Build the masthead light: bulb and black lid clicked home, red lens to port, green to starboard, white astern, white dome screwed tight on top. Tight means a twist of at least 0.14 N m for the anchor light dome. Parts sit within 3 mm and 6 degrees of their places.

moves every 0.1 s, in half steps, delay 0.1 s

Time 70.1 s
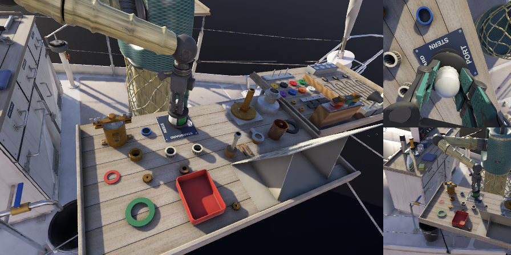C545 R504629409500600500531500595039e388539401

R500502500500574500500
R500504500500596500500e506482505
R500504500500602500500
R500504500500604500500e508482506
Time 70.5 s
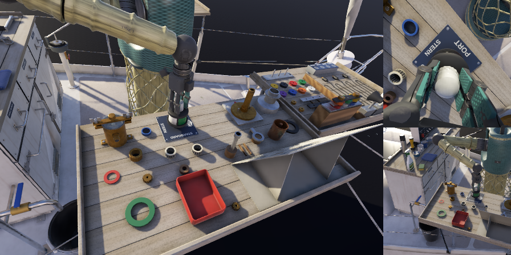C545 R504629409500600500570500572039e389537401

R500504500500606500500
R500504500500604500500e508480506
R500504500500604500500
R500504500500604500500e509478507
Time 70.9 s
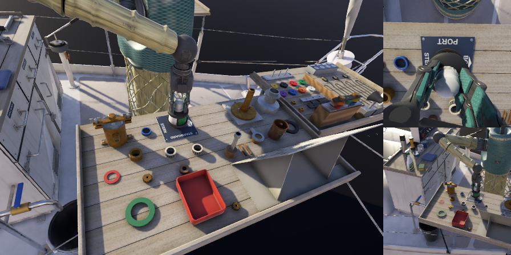C545 R504629409500600500600500501039e391532403

R500504500500604500500
R500504500500604500500e511476509
R500504500500604500500
R500504500500604500500e514472511
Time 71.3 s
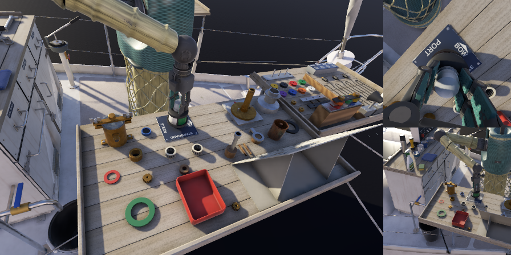C545 R504629409500600500572500430039e393526405

R500504500500604500500
R500504500500602500500e516470512
R500504500500604500500
R500504500500604500500e520466516
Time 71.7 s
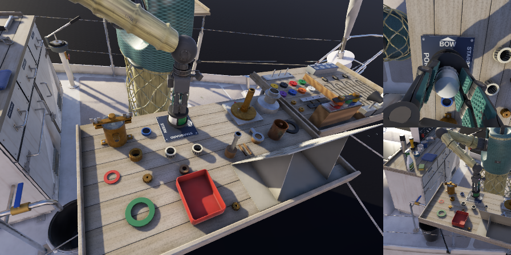C545 R504630408500600500502500400039e396520408

R500504500499606502500e525464517
R500504500500608500500
R500504500500608500500e530458523
R500504500499610502500
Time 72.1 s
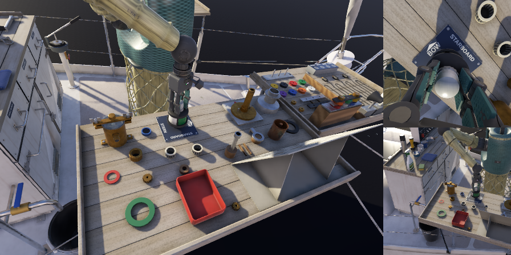C545 R504630408501600500430501428039e400511412

R500504500500612500500e537454527
R500504500502614501500
R500506500502614501500e550448534
R500506500499612502500e552448538
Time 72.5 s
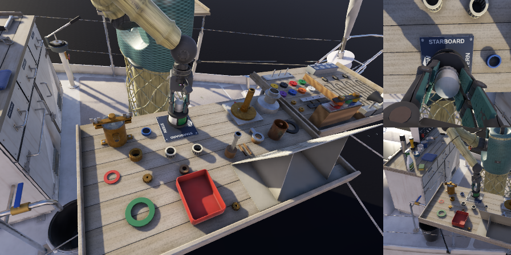C545 R504630408501600500400501505039e408501418

R500504500499614502500
R500506500500620500500e570444550
R502508501499620502500
R500510500500616503500e583452553
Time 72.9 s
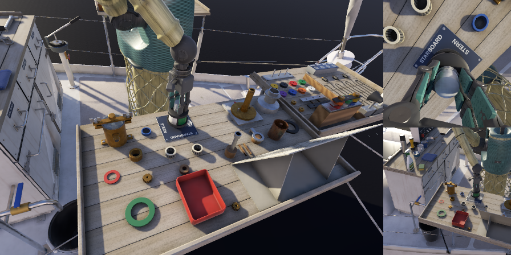C545 R504630408501600500439501579039e419489427

R500512500502596501500e569466542
R500512500500576500500e560474534
R500512500502568501500e566476536
R502512501502566501500e589470555
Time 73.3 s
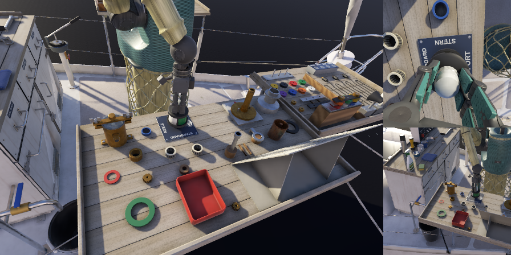C545 R504630408501600500507500600039e433480438

R502510501500560503500e606470568
R502508501500552503500e602476565
R500506500499542502500e579486552
R500502500500530500500e553490536
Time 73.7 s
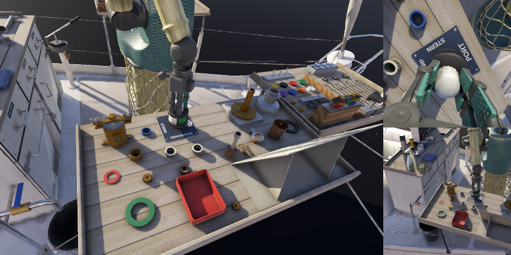C545 R504630408500600500548500588039e451474451

R500502500500516500500
hold
hold
R500502500499504502522
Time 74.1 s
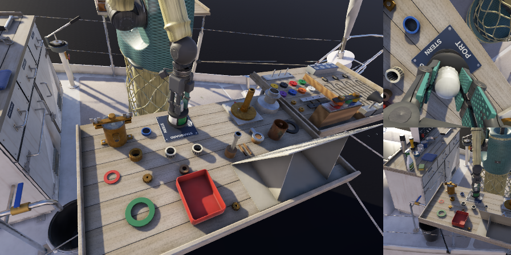C545 R504630408500600500559500581038e457473455

hold
hold
R500500500500500500500
R499490502
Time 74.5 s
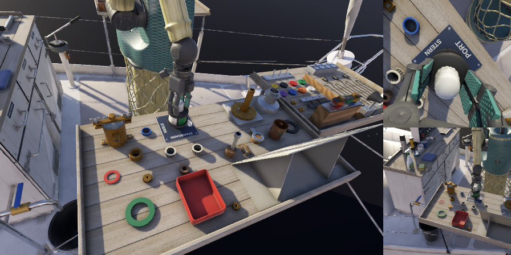C545 R504631408500600500560500580060e459473456

R500470503e495484526
R502446501e502474552
R502424501e509466579
R502414501e518466593
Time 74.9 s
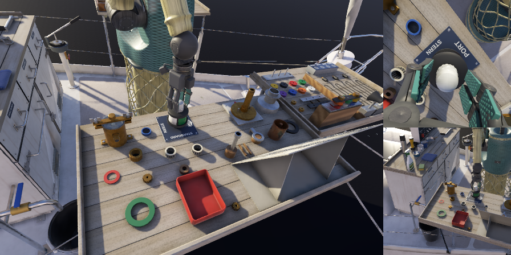C545 R504624408500600500560500580061e458469462

R500414500e529472599
R500422500e524480585
R500436500e505484558
R500460500e495490529
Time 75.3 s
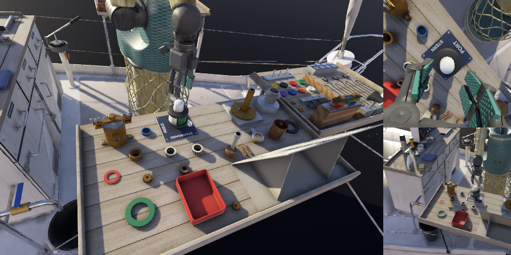C545 R504606408500600500560500580061e462463482

R498484499
hold
hold
hold
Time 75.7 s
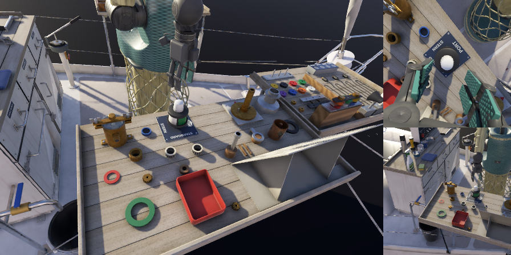C545 R504601408500600500560500580060e461462486

hold
hold
hold
hold
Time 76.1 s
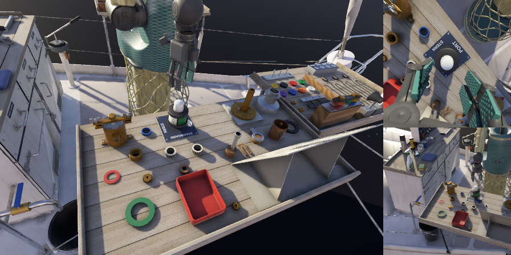C545 R504601408500600500560500580061e461462486

hold
hold
hold
hold
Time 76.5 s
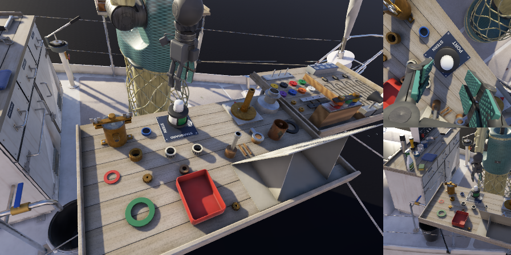C545 R504601408500600500560500580061e461462486

done
